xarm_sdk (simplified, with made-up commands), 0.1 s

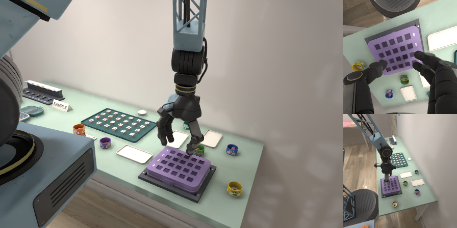R 496 -213 125, 0 0 -100, 52 85 0, 66, tips 0 -45 176, 30 44 178, 0 44 178, -30 125 157. Camera -148 -350 552, 87 23 -44, 29 -96 6
arm.set_servo_cartesian([496.5, -213.4, 125.4, 179.8, -0.2, 148.5])
arm.set_gripper_position(366)
arm.move_thumb(0.0, -45.4, 175.7)
arm.move_index(30.3, 43.7, 178.2)
arm.move_middle(0.0, 43.5, 177.9)
arm.move_ring(-30.3, 124.8, 156.7)

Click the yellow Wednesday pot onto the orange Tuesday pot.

arm.set_servo_cartesian([486.7, -284.4, 117.6, 180.4, 0.2, 144.5])
arm.move_thumb(0.0, -46.3, 175.7)
arm.move_index(30.3, 44.0, 178.3)
arm.move_middle(0.0, 44.0, 177.9)
